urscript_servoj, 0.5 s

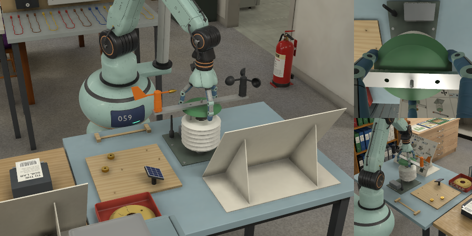R joints -23 16 106 -6 52 -33, 412 170 190, -1 -3 -100, 51 86 -2, 128, tips 0 -74 148, 62 35 147, -61 34 147. Torso joints 260. Base. Camera 1753 -447 979, -81 32 -49, 37 93 0
servoj([-0.3996, 0.2731, 1.8467, -0.1012, 0.8999, -0.5777])
rq_move(26)
set_thumb([0.000, -0.074, 0.148])
set_index([0.062, 0.035, 0.147])
set_middle([-0.061, 0.034, 0.147])
set_torso([0.260])
set_base([0.000, 0.000, 0.0000])

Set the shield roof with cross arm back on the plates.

servoj([-0.4015, 0.2862, 1.8565, -0.1057, 0.8796, -0.5737])
rq_move(52)
set_thumb([0.000, -0.050, 0.150])
set_index([0.032, 0.015, 0.148])
set_middle([-0.031, 0.015, 0.148])
set_base([0.000, 0.000, 0.0001])
